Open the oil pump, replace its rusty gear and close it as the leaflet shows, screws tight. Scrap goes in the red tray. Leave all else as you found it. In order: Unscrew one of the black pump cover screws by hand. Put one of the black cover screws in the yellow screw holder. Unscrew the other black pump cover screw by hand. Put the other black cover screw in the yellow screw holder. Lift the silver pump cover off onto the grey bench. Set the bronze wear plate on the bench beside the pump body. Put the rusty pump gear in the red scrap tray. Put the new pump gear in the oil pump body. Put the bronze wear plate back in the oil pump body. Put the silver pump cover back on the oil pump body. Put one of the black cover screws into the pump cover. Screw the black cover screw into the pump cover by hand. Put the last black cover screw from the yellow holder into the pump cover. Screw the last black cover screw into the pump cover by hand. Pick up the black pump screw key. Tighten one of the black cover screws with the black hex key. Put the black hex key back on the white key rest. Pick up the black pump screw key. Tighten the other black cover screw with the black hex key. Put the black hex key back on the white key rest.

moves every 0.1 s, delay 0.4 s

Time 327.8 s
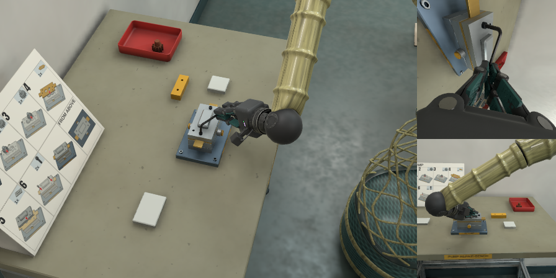C550 R508757488445550567467413537004e576670548

R500495499
R500495499
hold
hold
hold
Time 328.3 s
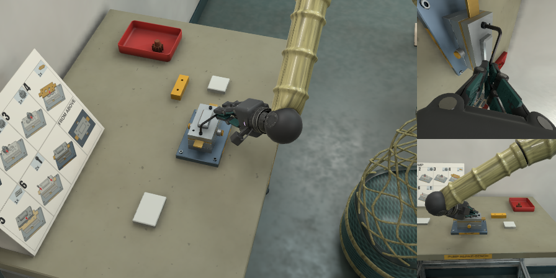C550 R508756488445550567467413537004e576670548

R500496500
R501493501499501501500
R505494505491506507500
R510498509481511513500
R512504512475514516500
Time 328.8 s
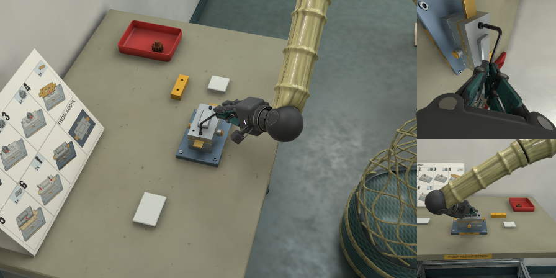C550 R508755488444550566467413537004e577669549

R512508515473516517500
R510509515472519517500
R508509516472520517500
R505509516472521516500
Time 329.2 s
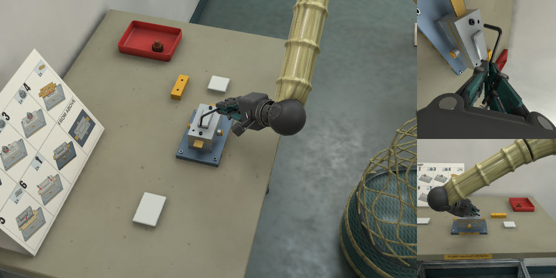C550 R510753490444553564480417552004e577667554

R504509517472521515500
R502509517471522514500
R501509518471522513500
R499508518472523512500
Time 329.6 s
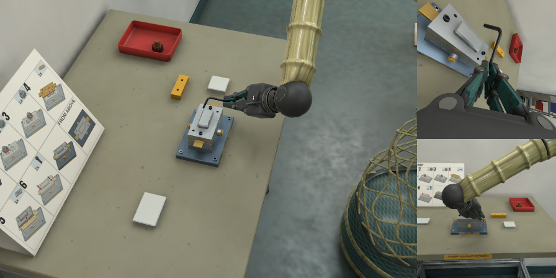C550 R514757496445563554517445582004e575666568

R498508518473524511500
R497508519473524510500
R495508519473525509500
R493508520473525508500
